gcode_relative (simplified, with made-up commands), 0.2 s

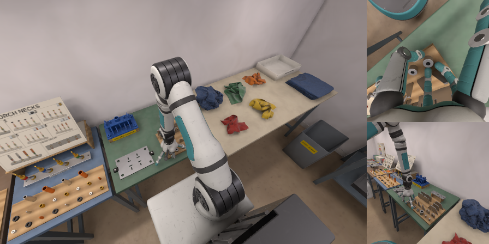R 446 8 830, 0 0 -100, 100 1 0, 34, tips 0 -25 147, 113 -36 129, 14 20 147, -14 20 147, -113 -36 129. Base. Camera 9 151 1733, 54 -30 -79, -48 -88 0

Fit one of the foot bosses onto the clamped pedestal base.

G91 G1 X0.1 Y0.2 Z-1.0 A0.4 B-0.1 C0.0 S34.0
